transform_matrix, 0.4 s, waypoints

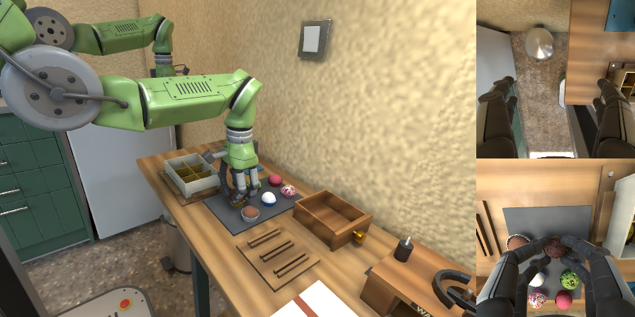R 450 -173 37, 0 0 -100, 0 100 0, 16, tips 19 -16 146, 18 16 147, -18 15 146, -18 -16 147. L 445 277 157, 0 -1 -100, 0 -100 1, 126, tips 18 74 147, 18 -74 147, -18 -74 147, -18 74 147. Base. Camera 161 -583 388, 51 73 -45, 83 -56 3
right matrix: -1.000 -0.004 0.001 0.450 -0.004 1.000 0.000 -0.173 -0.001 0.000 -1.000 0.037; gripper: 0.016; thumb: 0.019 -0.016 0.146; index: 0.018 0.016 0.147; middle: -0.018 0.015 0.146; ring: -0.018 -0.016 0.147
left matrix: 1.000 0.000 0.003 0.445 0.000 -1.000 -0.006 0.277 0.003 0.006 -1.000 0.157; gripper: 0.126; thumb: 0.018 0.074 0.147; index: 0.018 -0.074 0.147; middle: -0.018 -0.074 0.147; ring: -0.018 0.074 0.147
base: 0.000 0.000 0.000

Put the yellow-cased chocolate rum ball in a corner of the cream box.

right matrix: -1.000 0.004 0.001 0.449 0.004 1.000 -0.002 -0.172 -0.001 -0.002 -1.000 0.053; gripper: 0.001; thumb: 0.018 -0.013 0.145; index: 0.018 0.011 0.145; middle: -0.018 0.010 0.145; ring: -0.018 -0.011 0.145
left matrix: 1.000 0.000 -0.001 0.445 0.000 -1.000 0.001 0.277 -0.001 -0.001 -1.000 0.157
